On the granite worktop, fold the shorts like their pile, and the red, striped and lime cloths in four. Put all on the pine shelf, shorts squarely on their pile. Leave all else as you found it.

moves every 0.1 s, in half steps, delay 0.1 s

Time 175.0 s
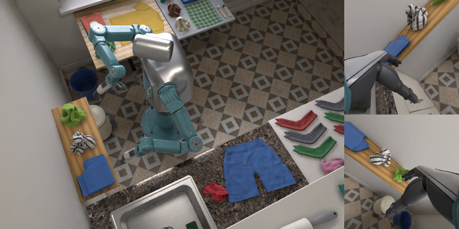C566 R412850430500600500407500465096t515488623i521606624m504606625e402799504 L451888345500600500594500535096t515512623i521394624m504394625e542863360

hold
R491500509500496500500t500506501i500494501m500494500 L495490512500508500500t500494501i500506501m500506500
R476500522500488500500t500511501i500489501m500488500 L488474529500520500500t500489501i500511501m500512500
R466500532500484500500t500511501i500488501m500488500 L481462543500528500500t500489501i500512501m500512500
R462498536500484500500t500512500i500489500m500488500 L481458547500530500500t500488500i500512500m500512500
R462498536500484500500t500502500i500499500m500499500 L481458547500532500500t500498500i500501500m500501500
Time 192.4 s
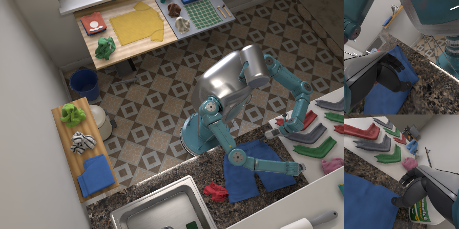C566 R693884323501600496597500525048t515516624i521579625m504580625e604842338 L661890378500600500595500530043t516480624i521423625m504421625e715854445

R530532470496492500500m500501500 L492512495
R524532476496494498500 L494514496
R515534485 L498520498
R507532492e551482553 L500526500
R502520498e534486538 L500528500
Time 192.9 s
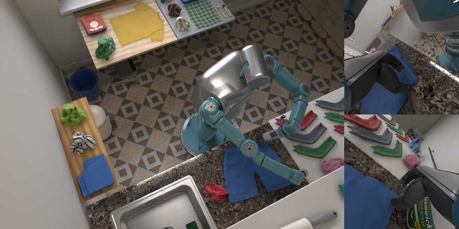C566 R699893318502600494595500531052t515513624i521580625m504580625e619838351 L659894377500600500595500530052t515487624i521420625m504420626e714856444

L500522500
hold
hold
hold
R500500500
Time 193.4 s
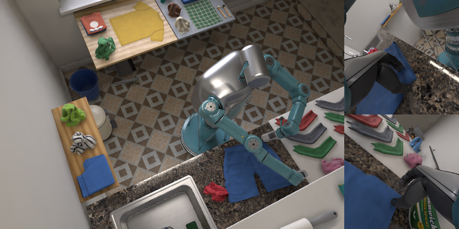C566 R699894318502600494595500530052t515513624i521580625m504580625e621837353 L659898377500600500595500530052t515487624i521420625m504420626e714857445

R500504500 L500504500
R498506500 L500506500
R498506500 L500508500
R500506500 L500506500
R500506500 L500506500
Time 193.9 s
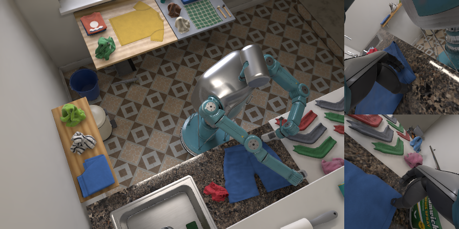C566 R699895318502600494595500530052t515513624i521580625m504580625e621838353 L659899377500600500595500530052t515487624i521420625m504420626e714858445

R500506500 L500506500
L500506500
hold
hold
hold
R504508496494502500500e472524474 L500502500
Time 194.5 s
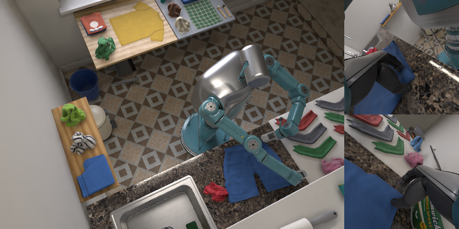C566 R699896318502600494595500530052t515513624i521580625m504580625e621839353 L659900377500600500595500530052t515487624i521420625m504420626e713858445

R506520500488504497500e451542455 L502504500
R502530504486504497500e449544458 L502508500498502500500
R503526508486502495500 L500508500
R504516506 L500506502500500500500
hold
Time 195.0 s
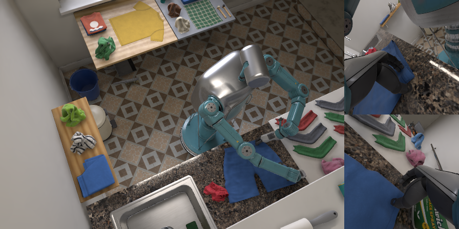C566 R700901318504599484596501528052t515513624i521580625m504580625e611847345 L659902377500600499596500529052t515487624i521420625m504420626e713859445

hold
hold
hold
R500504500 L500502500
R500506500 L500506500
R500506500 L500508500
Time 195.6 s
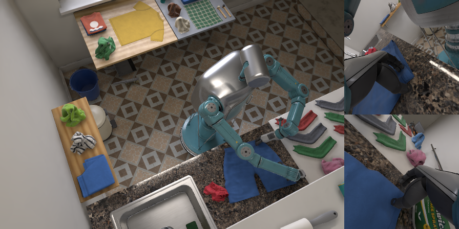C566 R700902318504599483596500528052t515513624i521580625m504580625e611847346 L659902377500600500596500530052t515487624i521420625m504420626e713859445

R500506498 L500508500
R500508498
hold
R500510498 Lm500499500
Ri500501501
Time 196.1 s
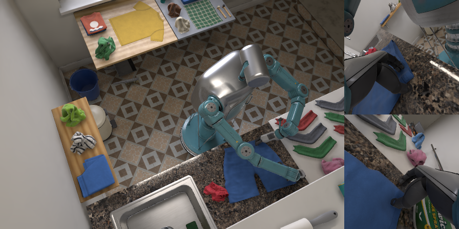C566 R700902318505599484596500528052t515513624i521579625m504580625e612847346 L659902377499600499596501530052t515487624i521420625m504420625e713860446

R498508498 Li500499500
Rt500501501i500502501
hold
L502508500i500498500
R500508498
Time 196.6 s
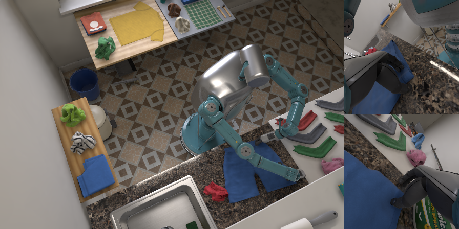C566 R700902318505599484596500528052t515513625i521579626m504580625e612847346 L659902377499600499596501530052t515487624i521420625m504420625e713860446

Ri500503500
hold
Rt500501499 L500506500
hold
Lm499498501
Li501498501
hold
Rt499500500
R498508498t500505500i500495500m500495500 Lt500495500i500505500m500505500
R496508498 L498508500
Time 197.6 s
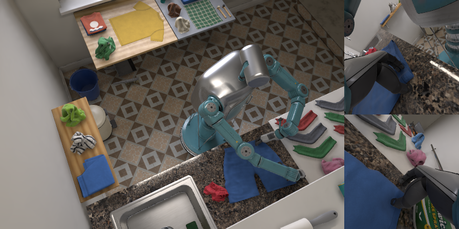C566 R700902318505599484596500528052t515513624i521580626m504580625e612847346 L659902377499600499596501530052t515487624i521420626m504420625e713860446

R494508498m500495500 L496508498t500495500i500505500m500505500
R492508497t500504500i500495500m500495500 L496508498t500496500i500506500m500505500
R492508495t500504500i500494500m500495500 L496508498t500496500i500506500m500505500
R492508495t500504500m500495500 L496508500t500496500i500506500m500505500
R492508495t500504500i500494499m500495500 L498508500t500496500i500506500m500505500
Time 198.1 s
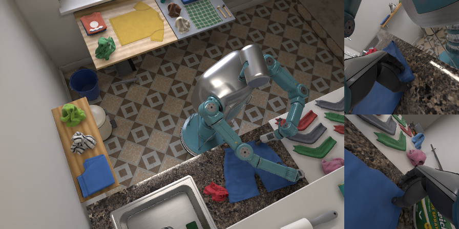C566 R699902318505599484596500528040t515519624i521576626m504572625e610848344 L658902377499600499596501529038t515480624i521428626m504427625e712860445

R492508495t500504500i500493499m500495500 L498508500t500496500i500506500m500505500
R490508495t500504500m500495500 L498508498t500496500i500506500m500505500
Rt500503500i500496500m500495500 L496508498t500496500i500506500m500505500
R492508497t500503500i500496500m500495500 Lt500496500i500507500m500505500
R492508495t500503500m500495500 L498508500t500495500i500507500m500505500
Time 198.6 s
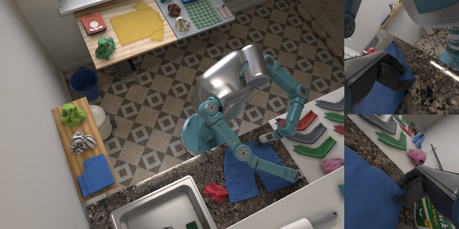C566 R698902317505599483596500528027t515525624i521569625m504564625e608848343 L656902376499600499596501530025t515475624i521435626m504435625e712860444

R492508495t500503500i501496500m500495500 L496508500t500495500i500507499m500505500
R492508495t500503500i501496500m500495500 L496508498t500495500i500508499m500505500
R490508495t500503500i500496500m500495500 L496508498t500494500i500507500m500505500
R490510495t500503500i500495500m500495500 L496506500t500494500i500506500m500505500
R490510495t500503501i500495500m500494500 L496508500t500494499i500507499m500505500
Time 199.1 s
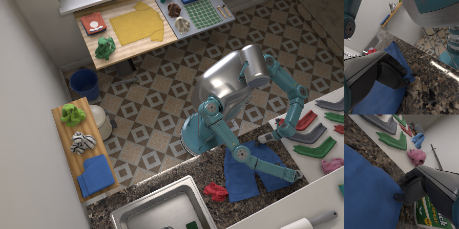C566 R696902317505599484596500528016t515530624i521565625m504556626e606849342 L655902376500600499596501530011t515469625i521444626m504442625e711860443

R492510495t500503501i500494500m500494500 L496508500t500493500i500507499m500505500
R492510495t500504500i500494499m500494499 L498508500t501493500i500506499m500505500
Rt499505500i500493500m500494499 Lt501498500i500501500m500505500
Rt499506500i500494500m500494499 Lt501498499m500506500
Ri500494500 Lt501485496i499509497m501504498
